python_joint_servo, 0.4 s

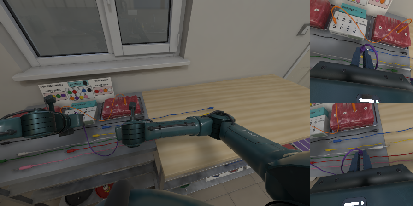R joints 59 18 -80 117 19 -97 80, 457 1 105, 69 6 -72, 8 -100 0, 11. L joints 104 54 -120 122 39 -59 88, 522 221 137, 70 0 -71, 0 -100 0, 11. Torso joints 376. Base. Head -14 39. Camera 113 -22 515, 75 -19 -63, -25 -97 0
right.servo_j([1.037, 0.316, -1.399, 2.034, 0.330, -1.700, 1.401])
right.gripper.move(0.011)
left.servo_j([1.822, 0.946, -2.099, 2.124, 0.687, -1.026, 1.527])
left.gripper.move(0.011)
torso.move(0.376)
base.move(0.000, 0.000, 0.000)
head.move(-0.249, 0.679)

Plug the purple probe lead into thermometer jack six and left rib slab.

right.servo_j([1.036, 0.316, -1.399, 2.036, 0.329, -1.701, 1.402])
right.gripper.move(0.000)
left.servo_j([1.823, 0.948, -2.099, 2.127, 0.687, -1.028, 1.528])
left.gripper.move(0.000)
base.move(0.012, 0.064, -0.003)
